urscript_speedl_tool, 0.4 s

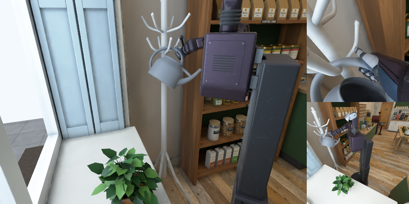R 128 170 1273, -80 46 38, 45 5 89, 0, tips 55 80 67, 16 32 57, 4 34 54, -8 32 50, -18 32 51. Camera 657, -1 37 93, 100 2 0

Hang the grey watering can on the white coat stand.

speedl(in_tool([-0.004, 0.004, 0.018, 0.03, 0.08, -0.01]), a=5)
rq_move(255)
set_thumb([0.000, 0.000, 0.000])
set_index([0.002, 0.002, 0.002])
set_middle([0.002, -0.002, 0.000])
set_ring([0.001, -0.001, 0.005])
set_little([0.000, 0.000, 0.000])
